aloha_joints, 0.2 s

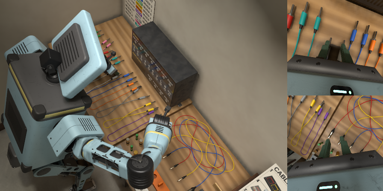R joints -23 119 31 118 101 -43 -2, 474 -306 175, 26 27 -93, 70 -71 -1, 30. L joints 43 31 -34 116 17 -90 45, 504 227 28, 50 4 -86, 8 -100 -1, 35. Torso joints 436. Base. Camera -11 -792 1519, 32 43 -84, 84 -53 5
[0.742, 0.548, -0.590, 2.022, 0.292, -1.567, 0.780, 0.32, -0.394, 2.075, 0.540, 2.057, 1.771, -0.748, -0.027, 0.27, 0.436, 0.000, 0.000, 0.000]

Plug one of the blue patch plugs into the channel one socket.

[0.661, 0.591, -0.604, 2.150, 0.270, -1.609, 0.838, 0.32, -0.394, 2.077, 0.541, 2.057, 1.770, -0.748, -0.025, 0.27, 0.436, 0.000, 0.000, 0.000]
